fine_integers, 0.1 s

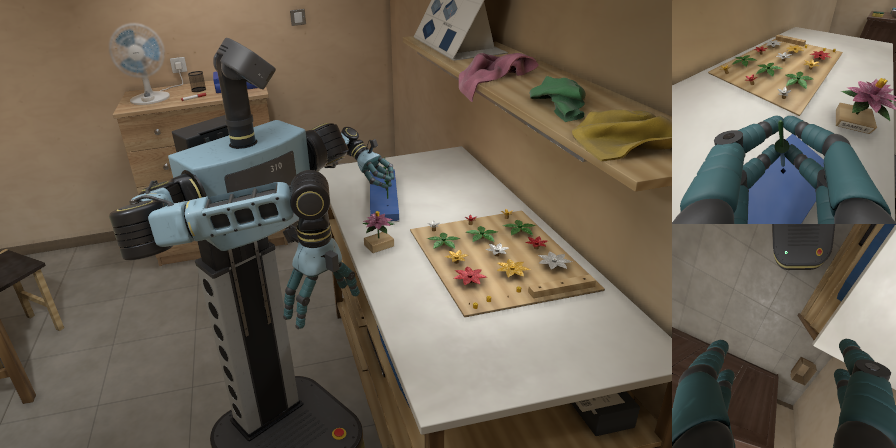R 503 -139 327, 0 0 -100, 0 100 0, 112, tips 19 -66 131, 19 66 131, -19 66 131, -19 -66 131. L -81 602 132, 87 3 -50, 4 -100 0, 0, tips 19 6 130, 19 -7 130, -19 -11 132, -19 7 132. Base. Camera 1199 -626 956, -69 53 -48, 64 76 -8
50293,-13935,32699,-5,-31394,18,11170,1858,-6584,13116,1857,6569,13122,-1857,6569,13122,-1857,-6569,13122,-8108,60219,13194,-27011,-482,-15649,0,1856,603,13047,1857,-719,13030,-1857,-1077,13176,-1857,729,13172,0,0,0

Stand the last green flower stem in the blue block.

50270,-13928,32711,0,-31395,13,11170,1858,-6583,13116,1857,6567,13123,-1857,6567,13123,-1857,-6567,13123,-8272,60236,11366,-27011,-479,-15644,0,1856,427,12932,1857,-349,12849,-1857,-420,12863,-1857,53,12888,-10,-4,0
